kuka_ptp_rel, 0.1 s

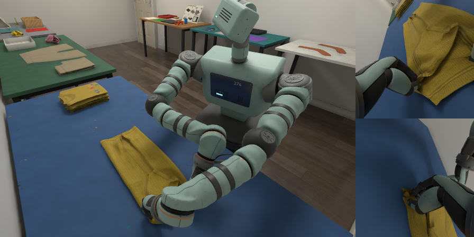R joints 90 13 -68 82 76 -113 108, 540 93 13, -4 -17 -99, 99 15 -6, 1, tips 15 36 101, 19 48 104, 4 50 104. L joints 92 19 -51 25 128 -91 -48, 668 40 13, 0 0 -100, 3 100 0, 0, tips 12 -36 101, 14 -48 104, 3 -46 102. Torso joints 150. Base. Camera 870 278 582, -65 -50 -57, -61 80 0

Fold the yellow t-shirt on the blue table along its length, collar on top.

R: PTP_REL {A1 0.00, A2 -0.03, A3 0.01, A4 -0.14, A5 -0.08, A6 0.13, A7 -0.14}
R: GRIP(0.0)
L: PTP_REL {A1 0.07, A2 -0.09, A3 0.01, A4 -0.18, A5 0.00, A6 -0.01, A7 -0.06}
